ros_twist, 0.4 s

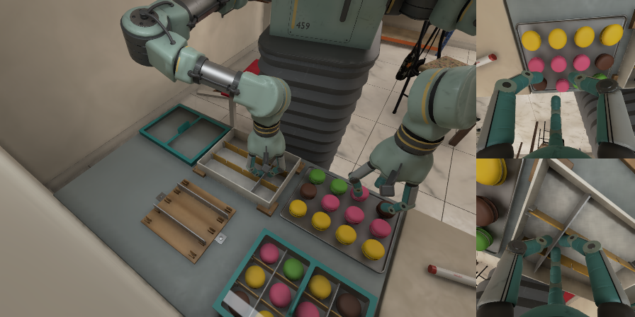R 398 -27 31, 0 5 -100, -20 -98 -5, 12, tips 0 -15 146, 12 7 146, -12 7 146. L 435 223 119, 0 0 -100, 25 -97 0, 47, tips 0 32 147, 27 -16 147, -28 -16 147. Base. Camera 801 77 553, -60 -28 -75, -40 92 -2

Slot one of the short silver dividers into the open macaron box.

right_twist: {linear: {x: 0.017, y: -0.016, z: 0.094}, angular: {x: 0.00, y: 0.00, z: 0.13}}
right_gripper: {position: 0.014}
right_thumb: {thumb_x: 0.000, thumb_y: 0.000, thumb_z: 0.000}
right_index: {index_x: -0.010, index_y: -0.003, index_z: -0.004}
right_middle: {middle_x: 0.000, middle_y: 0.000, middle_z: 0.000}
left_twist: {linear: {x: 0.000, y: 0.000, z: 0.000}, angular: {x: 0.00, y: 0.00, z: 0.00}}
left_gripper: {position: 0.047}
left_thumb: {thumb_x: 0.000, thumb_y: 0.000, thumb_z: 0.000}
left_index: {index_x: 0.000, index_y: 0.000, index_z: 0.000}
left_middle: {middle_x: 0.000, middle_y: 0.000, middle_z: 0.000}
cmd_vel: {linear: {x: 0.000, y: 0.000}, angular: {z: 0.000}}
